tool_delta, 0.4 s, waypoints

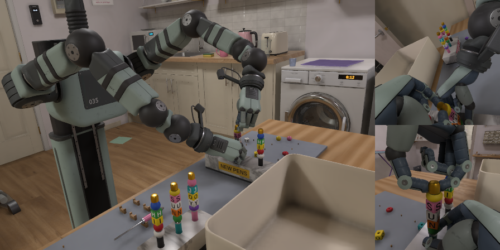R 117 343 725, 45 67 59, 79 0 -61, 0, tips 13 29 104, 14 46 105, 6 38 53, -8 36 47. L 115 271 720, -26 97 1, 4 0 100, 2, tips 15 -27 90, 16 -47 91, 5 -36 55, -8 -34 50. Base. Camera 410, -3 32 95, 100 8 0

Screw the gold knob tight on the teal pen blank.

R499500499500500500499t499510497i501493498m500500500r500500500 L501501501496500515501t500501500i500499500m500500501r500500501 B500500500
